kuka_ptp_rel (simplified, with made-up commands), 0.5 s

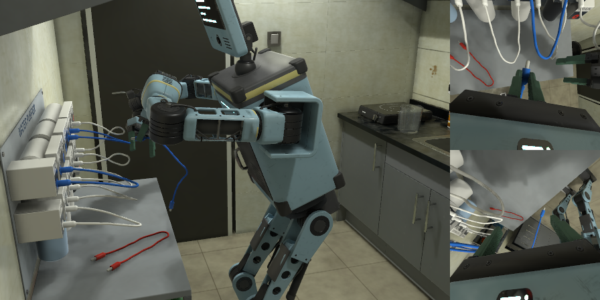R joints 93 75 -76 117 112 -62 79, 423 -255 982, 6 61 -79, -69 -55 -48, 100. L joints 116 5 -79 105 72 -91 81, 436 -94 1085, 40 -21 -90, -32 -94 8, 14. Torso joints 449. Base. Camera 525 1448 1532, -23 -92 -31, -97 25 -1

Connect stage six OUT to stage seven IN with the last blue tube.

R: PTP_REL {A1 1.18, A2 -1.20, A3 0.22, A4 4.10, A5 -2.35, A6 0.89, A7 6.10}
L: PTP_REL {A1 5.66, A2 9.42, A3 6.00, A4 1.65, A5 7.54, A6 -5.14, A7 1.86}
L: GRIP(0.0)
SET_torso({t1 -1.1})
